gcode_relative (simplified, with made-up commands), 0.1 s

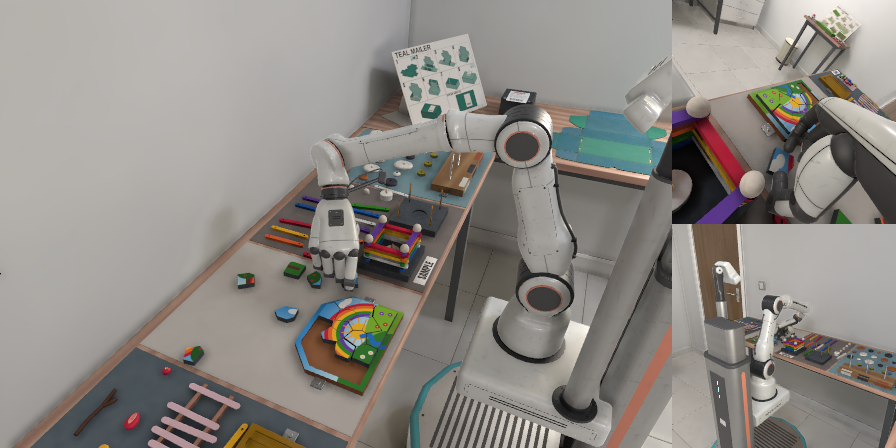R 468 168 15, -8 0 -100, -44 90 4, 18, tips 24 38 155, 24 93 157, 9 62 97, -14 57 86, -30 58 78. Camera 87 960 787, 38 -73 -57, -89 -46 -1

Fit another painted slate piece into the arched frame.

G91 G1 X1.1 Y3.4 Z6.5 A0.0 B0.0 C-2.8 S3.6
